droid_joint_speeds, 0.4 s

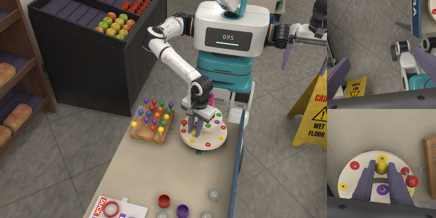R joints 105 12 -110 72 -70 83 79, 523 -69 91, -4 -5 -100, -41 -91 6, 25. L joints 146 58 -105 103 -52 115 -130, 340 300 353, 0 0 -100, 0 -100 0, 128. Torso joints 314. Base. Camera 1386 25 1027, -71 -19 -68, -25 97 0

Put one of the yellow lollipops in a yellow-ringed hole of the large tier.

[0.00, 0.00, 0.00, 0.00, 0.00, 0.00, 0.00, 0.69, 0.00, 0.00, 0.00, 0.00, 0.00, 0.00, 0.00, 0.00, 0.000, 0.000, 0.000, 0.000]
